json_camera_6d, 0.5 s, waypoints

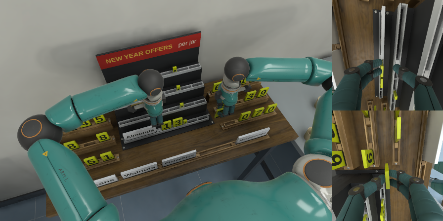R 216 -2 836, 3 51 86, 30 81 -50, 3, tips 0 -11 145, 12 9 147, -12 9 146. L -44 22 797, -1 42 91, -29 -87 40, 23, tips 0 20 146, 12 -20 146, -12 -20 147. Base. Camera 803, -4 -55 -83
{"right": {"position": [0.216, -0.002, 0.836], "rotation": [0.952, -0.275, 0.133, 0.304, 0.812, -0.498], "gripper": 0.003, "thumb": [0.000, -0.011, 0.145], "index": [0.012, 0.009, 0.147], "middle": [-0.012, 0.009, 0.146]}, "left": {"position": [-0.044, 0.022, 0.797], "rotation": [-0.957, 0.259, -0.130, -0.290, -0.870, 0.398], "gripper": 0.023, "thumb": [0.000, 0.020, 0.146], "index": [0.012, -0.020, 0.146], "middle": [-0.012, -0.020, 0.147]}, "base": [0.000, 0.000, 0.000]}

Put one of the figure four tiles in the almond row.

{"right": {"position": [0.190, -0.003, 0.835], "rotation": [0.952, -0.275, 0.133, 0.304, 0.812, -0.498], "gripper": 0.000, "thumb": [0.000, 0.003, 0.139], "index": [0.012, -0.002, 0.141], "middle": [-0.012, -0.002, 0.142]}, "left": {"position": [-0.163, 0.016, 0.776], "rotation": [-0.957, 0.258, -0.133, -0.290, -0.840, 0.458], "gripper": 0.023, "thumb": [0.000, 0.021, 0.146], "index": [0.012, -0.020, 0.146], "middle": [-0.012, -0.019, 0.147]}, "base": [0.000, 0.000, 0.000]}
